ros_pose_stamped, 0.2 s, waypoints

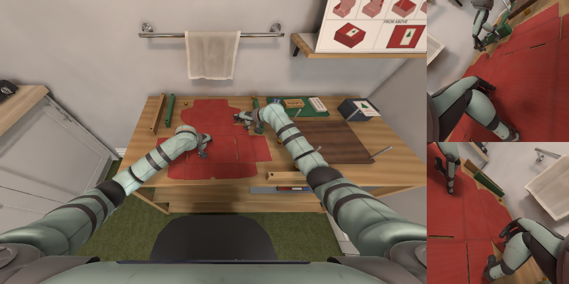R 605 -137 35, 12 12 -99, 67 72 17, 26, tips 13 12 91, 13 66 91, 5 37 63. L 479 36 10, -1 1 -100, -85 52 2, 61, tips 12 10 102, 12 -91 103, 5 -37 63. Base. Head 0 50. Camera 110 0 583, 58 0 -82, 0 -100 0
right_pose: {position: {x: 0.6047, y: -0.1366, z: 0.0346}, orientation: {x: 0.367, y: 0.926, z: 0.080, w: 0.033}}
right_gripper: {position: 0.0263}
right_thumb: {thumb_x: 0.0128, thumb_y: 0.0125, thumb_z: 0.0906}
right_index: {index_x: 0.0133, index_y: 0.0660, index_z: 0.0909}
right_middle: {middle_x: 0.0049, middle_y: 0.0368, middle_z: 0.0626}
left_pose: {position: {x: 0.4794, y: 0.0361, z: 0.0102}, orientation: {x: 0.489, y: -0.872, z: -0.007, w: 0.003}}
left_gripper: {position: 0.0610}
left_thumb: {thumb_x: 0.0121, thumb_y: 0.0095, thumb_z: 0.1020}
left_index: {index_x: 0.0122, index_y: -0.0913, index_z: 0.1027}
left_middle: {middle_x: 0.0049, middle_y: -0.0368, middle_z: 0.0626}
base: {forward: 0.0000, left: 0.0000, turn_left: 0.000}
head: {pan: 0.001, tilt: 0.872}

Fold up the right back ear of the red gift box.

right_pose: {position: {x: 0.6062, y: -0.1750, z: 0.0232}, orientation: {x: 0.367, y: 0.928, z: 0.060, w: 0.025}}
right_gripper: {position: 0.0264}
right_thumb: {thumb_x: 0.0128, thumb_y: 0.0124, thumb_z: 0.0905}
right_index: {index_x: 0.0132, index_y: 0.0658, index_z: 0.0910}
right_middle: {middle_x: 0.0049, middle_y: 0.0360, middle_z: 0.0626}
left_pose: {position: {x: 0.4785, y: 0.0359, z: 0.0029}, orientation: {x: 0.492, y: -0.871, z: -0.006, w: 0.004}}
left_gripper: {position: 0.0457}
left_thumb: {thumb_x: 0.0166, thumb_y: 0.0063, thumb_z: 0.1031}
left_index: {index_x: 0.0132, index_y: -0.0916, index_z: 0.1019}
left_middle: {middle_x: 0.0049, middle_y: -0.0368, middle_z: 0.0625}
base: {forward: 0.0000, left: -0.0001, turn_left: 0.000}
